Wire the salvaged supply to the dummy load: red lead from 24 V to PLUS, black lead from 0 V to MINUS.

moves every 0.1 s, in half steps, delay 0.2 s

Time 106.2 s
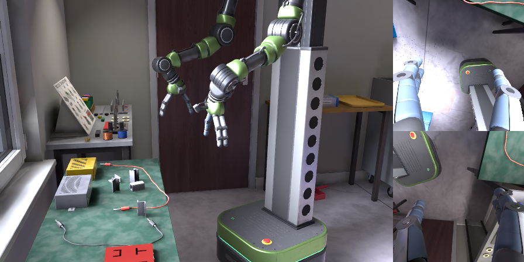C515 R478595687500600499407499463126t500425646i512574647m488574647e533507719 L518596580499600499463500593126t500575645i512426647m488426647e585503614

R502498501 L502498501
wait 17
R501498503499500502500t500501500i500499500m500499500 L503498504499502502500t500499500i500501500m500501500
R500494513497498505500t500509500i500491500m500491500 L507494513496506507500t500491500i500509500m500509500
R498488526494496511500t500512500i500488500m500488500 L512490524491514513500t500488500i500512500m500512500
R497484535493494517500t500511499i500489499m500489499 L518486534485522519500t500489500i500511500m500511500
R497480539490494522500t500510499i500490499m500490499 L520482540481528524500t500489500i500511500m500511500
R499480540491492525500t500511500i500489500m500489500 L521482541479532527500t500489500i500511500m500511500
R497480539490492527500t500512500i500488500m500488500 L520484540476532528500t500489500i500511500m500511500
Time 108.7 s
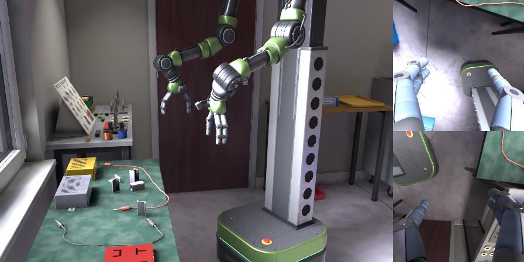C515 R477594690495600496408494461108t500437646i512562647m488562647e537508722 L519594583493600495469502595109t500564646i512438647m488438647e591506619

R497482535490492527500t500512500i500488499m500488499 L519486537474534527500t500489500i500511500m500511500
R496484532492492528500t500512495i500488494m500488494 L519486537472534526500t500489497i500511496m500511496
R497486530491490529500t500512490i500487489m500487489 L519486537472534526500t500489492i500511491m500511491
R499486531491490529500t500513485i500487486m500487486 L519484537472534523500t500488486i500513485m500513485
R499486531491490529500t500511489i500489490m500489490 L519484537472534523500t500488487i500511488m500511488
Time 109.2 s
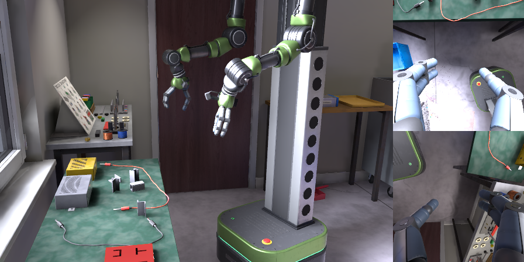C515 R476590697478597489413475457072t500455644i512543645m488543645e550510729 L522591590472594483491515598075t500547645i512455646m488455646e606510632

R499484531493490530500t500511494i500490495m500490495 L519484537471536521500t500489492i500511493m500511493
R497486530495488531500t500510498i500491498m500491498 L519486537472536519500t500489496i500510497m500510497
R500486530496486532500t500506499i500494499m500494499 L518486534470538518500t500491498i500506499m500506499
R497486530497484530500t500502499i500499499m500499499 L518486534471538516500t500494499i500506499m500506499
R498486529500484530500t500506497i500496498m500496498 L518486534470540514500t500495498i500504499m500504499
